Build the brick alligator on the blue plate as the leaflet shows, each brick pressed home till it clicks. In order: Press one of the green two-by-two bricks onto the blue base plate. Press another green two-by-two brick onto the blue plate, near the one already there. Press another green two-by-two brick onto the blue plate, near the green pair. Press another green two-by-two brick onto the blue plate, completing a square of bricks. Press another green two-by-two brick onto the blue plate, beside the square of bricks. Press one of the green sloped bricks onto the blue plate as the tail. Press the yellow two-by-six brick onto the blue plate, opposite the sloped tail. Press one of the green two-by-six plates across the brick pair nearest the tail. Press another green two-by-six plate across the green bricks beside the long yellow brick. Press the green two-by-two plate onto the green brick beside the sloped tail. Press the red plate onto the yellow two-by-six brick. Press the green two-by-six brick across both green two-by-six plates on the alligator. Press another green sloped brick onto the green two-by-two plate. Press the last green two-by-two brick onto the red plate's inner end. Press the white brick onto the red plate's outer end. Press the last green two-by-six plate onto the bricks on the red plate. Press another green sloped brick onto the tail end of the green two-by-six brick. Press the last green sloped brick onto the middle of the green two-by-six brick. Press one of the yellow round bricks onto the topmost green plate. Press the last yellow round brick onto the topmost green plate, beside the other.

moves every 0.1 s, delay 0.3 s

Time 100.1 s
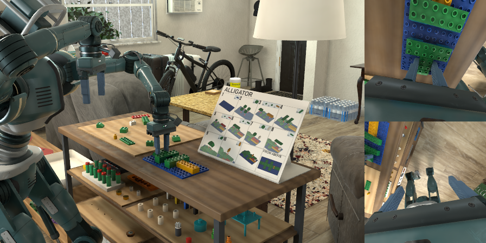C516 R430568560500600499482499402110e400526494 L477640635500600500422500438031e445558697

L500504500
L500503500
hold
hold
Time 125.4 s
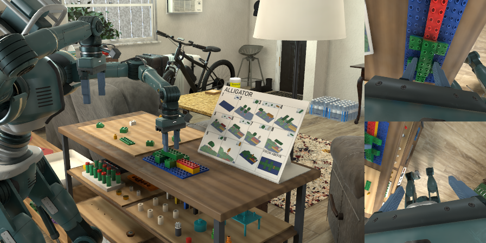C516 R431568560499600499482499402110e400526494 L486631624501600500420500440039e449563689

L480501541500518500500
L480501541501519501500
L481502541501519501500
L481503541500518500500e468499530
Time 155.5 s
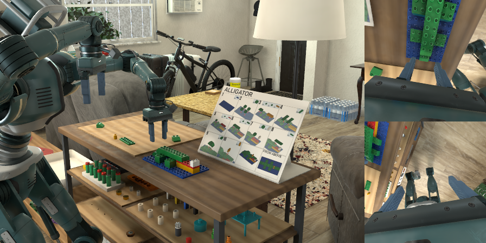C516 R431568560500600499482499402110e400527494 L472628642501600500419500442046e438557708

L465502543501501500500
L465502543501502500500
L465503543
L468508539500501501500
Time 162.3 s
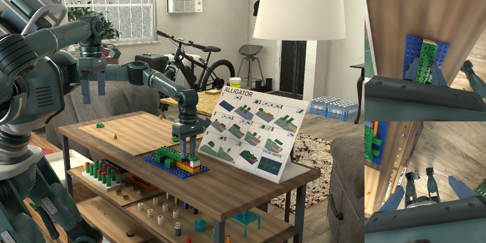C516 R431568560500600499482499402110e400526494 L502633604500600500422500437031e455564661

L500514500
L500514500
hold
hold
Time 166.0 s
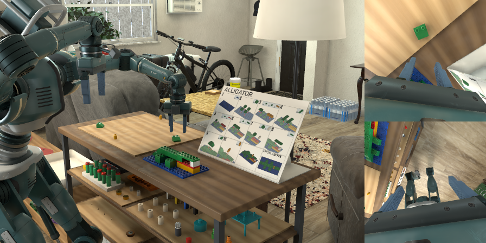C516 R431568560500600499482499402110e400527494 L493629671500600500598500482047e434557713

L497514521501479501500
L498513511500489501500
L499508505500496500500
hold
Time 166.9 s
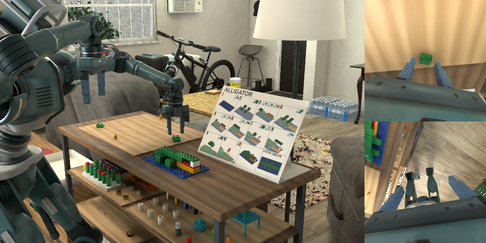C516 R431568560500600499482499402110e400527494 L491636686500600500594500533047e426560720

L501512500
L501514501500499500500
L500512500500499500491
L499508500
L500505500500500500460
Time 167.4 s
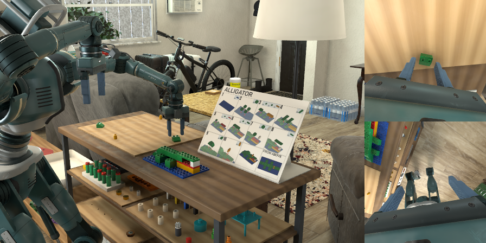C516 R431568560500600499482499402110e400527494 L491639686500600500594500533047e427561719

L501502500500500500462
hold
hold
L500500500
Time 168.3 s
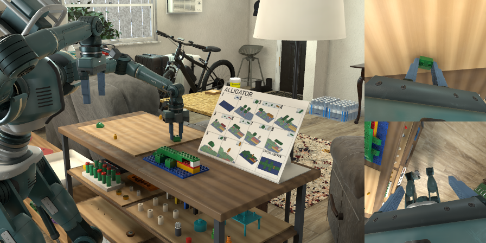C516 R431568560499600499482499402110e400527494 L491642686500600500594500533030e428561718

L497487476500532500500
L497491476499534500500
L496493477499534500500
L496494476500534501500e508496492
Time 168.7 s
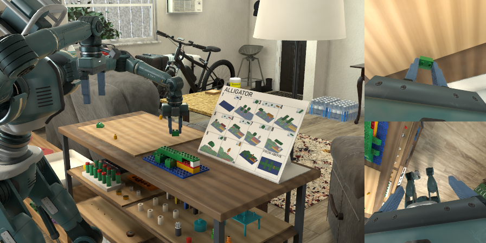C516 R431568560499600499482499402110e400526494 L490633679500600500600500503030e428559718

L497495476500533500500e510495490
L497495476500533500500e509494490
L497495476499533500500
L497495476499534500500
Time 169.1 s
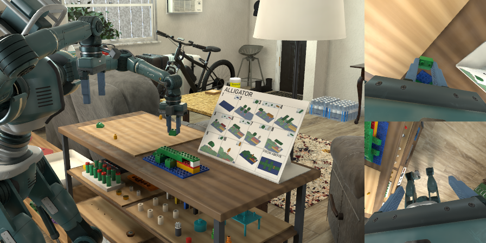C516 R431568560500600499482499402110e400526494 L488630669500600500588500453030e431558715

L496495476500534500500
L496495477500533500500
L497496477500533500500
L497496476500534500500
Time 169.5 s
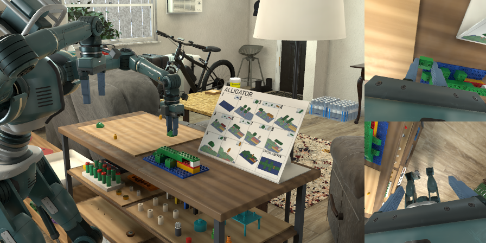C516 R431568560499600499482499402110e400526494 L487628658500600500554500416030e435556711

L497495475500534500500
L496495476499534500500
L496496477499533500500e509497486
L497498476500533500500e509496485
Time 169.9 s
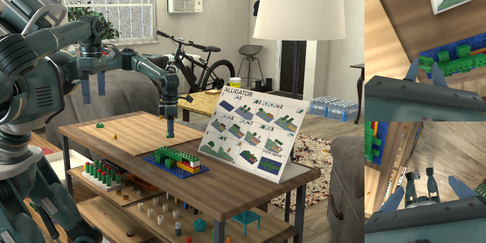C516 R431568560500600499482499402110e400526494 L485626648500600500507500400030e439556706

L497500476500533500500e510499483
L497504477500532500500e509501484
L497508480499529500500
L498511486499521500500
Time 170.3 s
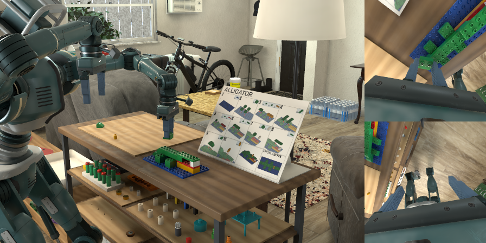C516 R431568560500600499482499402110e400526494 L484624638500600500458500409030e443554700

L499512493500511500500
L499508498500504500500
L500503499500501500500
hold
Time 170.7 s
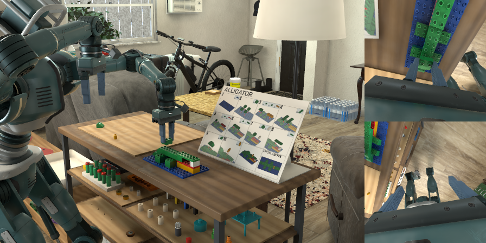C516 R431568560500600499482499402110e400526494 L483627629500600500425500434030e446556694

L500500500
hold
L500503501
L501505500
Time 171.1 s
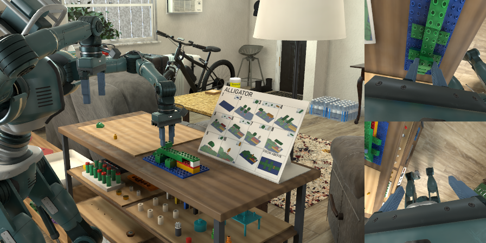C516 R431568560500600499482499402110e400526494 L482629629500600500422500437030e447557693

L501506500
L500504500
hold
hold
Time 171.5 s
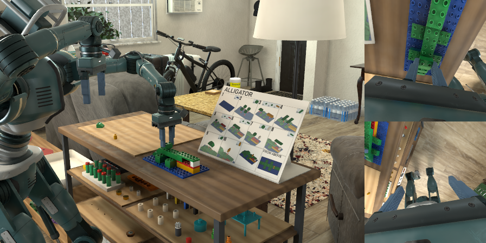C516 R431568560500600499482499402110e400526494 L483631629500600500422500437030e447557693

L500505500
L500508500
L500511500
L499512501
L499512501
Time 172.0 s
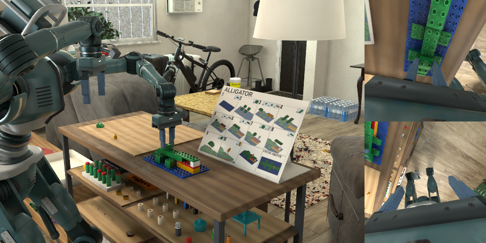C516 R430568560500600499482499402110e400526494 L483632629500600500422500437030e447558693

hold
L499508501
L499505501
L499504500
hold
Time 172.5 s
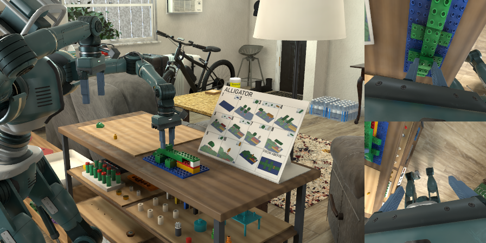C516 R430568560500600499482499402110e400526494 L483632629501600500422501437030e447558693

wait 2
L499502500500500501505
L499501500500500501510
L499500500500500501509
L500498500500500501500
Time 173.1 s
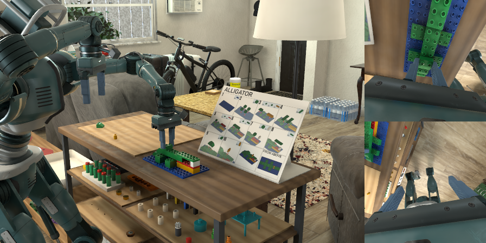C516 R430568560500600499482499402110e400526494 L483632629501600500422501437030e447558693

L501493500
L500486502
L493479510500498500500
L485476519500496500507
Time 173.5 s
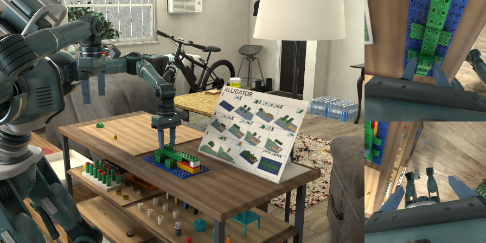C516 R431568560500600499482499402110e400526494 L482632629500600500422500437040e447558693

L476484531500494500500
L470495539500493500500
L468501543500492500500
L468503543500492501500
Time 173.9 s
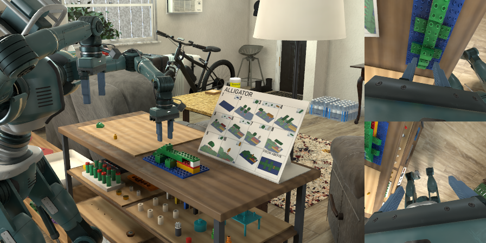C516 R431568560499600499482499402110e400526494 L479624633500600500424500435042e444555698

L467504543501492501500e460502538
L467504543501492501500
L467504543500492500500
L467504543500492500500
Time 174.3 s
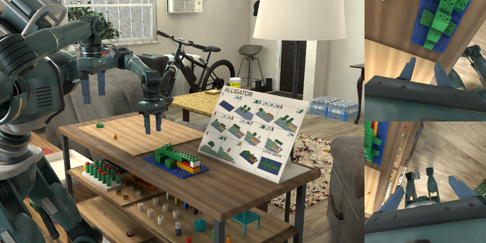C516 R431568560499600499482499402110e400526494 L464623653500600499433500426046e425556720

L467504543501492501500
L468504542501492501500
L468504542500492501500
L467503543500493500500
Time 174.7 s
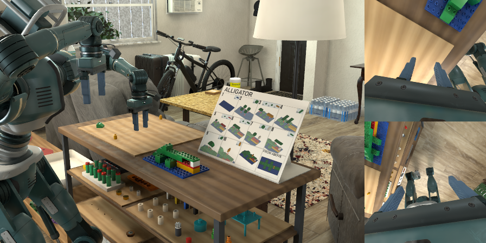C516 R431568560499600499482499402110e400526494 L452624669501600499441500419046e408560731

L467504543501493500500e433516502
L467504543501492501500e435514496
L467504542500492501500e437511490
L467504542500492501500e442509485
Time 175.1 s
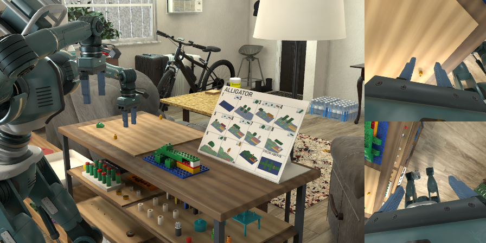C516 R431568560499600499482499402110e400526494 L438626687501600499451500413046e381566737

L467504543500492500500e445506481
L468503543501492500500e452505479
L468503543501492501500e458503479
L468503543500492500500e465499479
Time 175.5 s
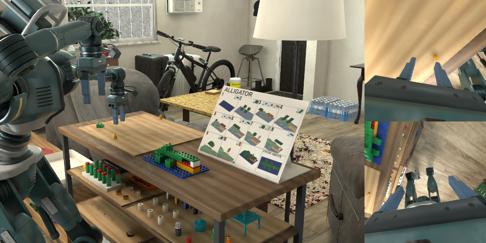C516 R431568560499600499482499402110e400526494 L424628706500600499462499408046e353571733

L467504543500492500500e469497480
L468505541501492500500e475498482
L470508538501493501500e482492487
L474511534500494500500e489479493
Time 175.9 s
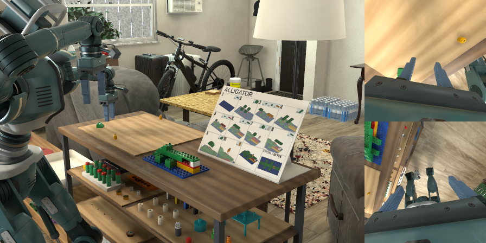C516 R431568560499600499482499402110e400526494 L408629727500600499474499403046e331572721

L482512524500495500500e496473499
L491511512e501480502
L498507504e502491502
L499503501501500500500
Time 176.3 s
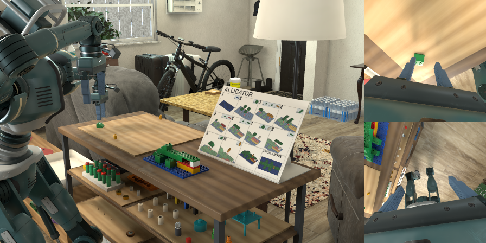C516 R431568560500600499482499402110e400526494 L397632741500600499483499401046e326568718

hold
L500500500
L501501500
L501506500e504495503
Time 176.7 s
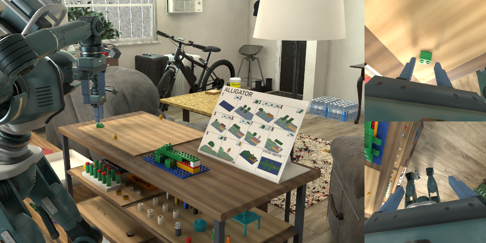C516 R431568560500600499482499402110e400526494 L395636744500600500485500401046e326563718

L501513500e506489505
L501515500e508490506
L501513500500500500491e507492505
L500508500e506492504
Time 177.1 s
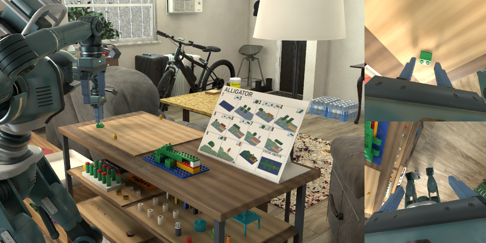C516 R431568560500600499482499402110e400526494 L395637744500600500485500401046e326562719

L500504500e505494503
L500502500e501495501
hold
hold
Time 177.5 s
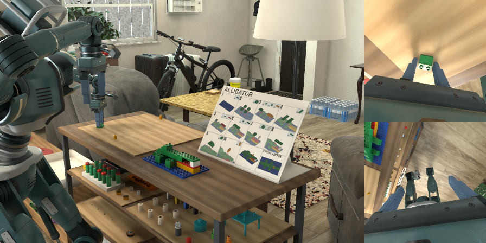C516 R431568560500600499482499402110e400527494 L395642744500600500486500401037e329558721

L500500500500500500462
L500500500
hold
hold
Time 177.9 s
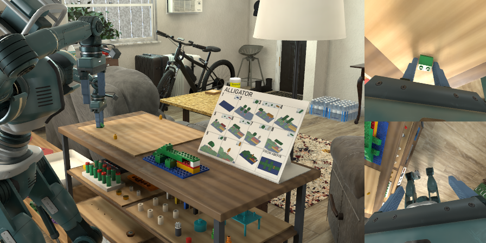C516 R431568560499600499482499402110e400526494 L395643744500600500486500401037e330557721

L500499500
L501493499e501490500
L503487496e505482501
L513484484500503500500
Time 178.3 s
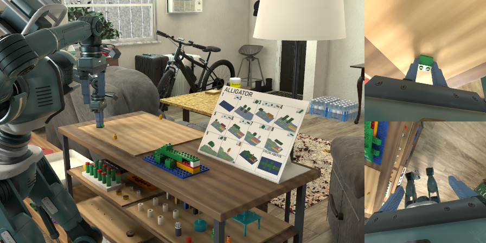C516 R431568560499600499482499402110e400526494 L395643744500600500485500401030e330557721

L523484470500506500500
L529487462500507500500
L532491458500507500500e522502514
L534493457500507500500e528506517
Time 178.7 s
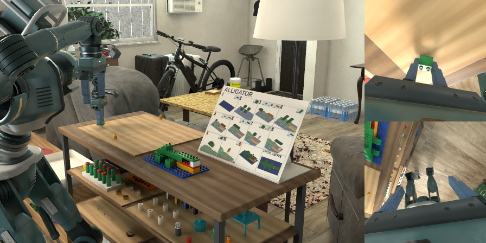C516 R431568560500600499482499402110e400527494 L399637739500600500483500401030e333551722

L534494457500508500500e532509518
L533494457499508500500
L534493456499508500500
L533493457500508500500
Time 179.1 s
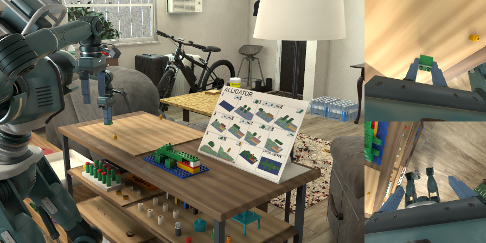C516 R431568560500600499482499402110e400526494 L411633724500600501474501404030e340551727

L533494456500508500500
L534494456499507500500
L533494457499507500500
L533493457500508499500
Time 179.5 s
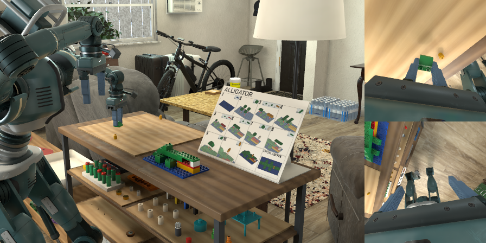C516 R431568560500600499482499402110e400526494 L425631705500600500462500407030e359555735

L533493456500508499500
L534493456500508500500
L533494457500508500500
L533494456499508500500e557505477
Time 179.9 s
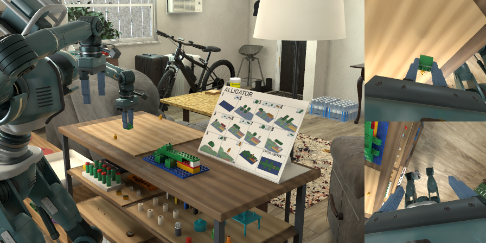C516 R431568560500600499482499402110e400526494 L439628686500600500452500412030e385561737

L533494456499507500500
L534493457500507499500
L533493457500508499500
L533493457499508499500
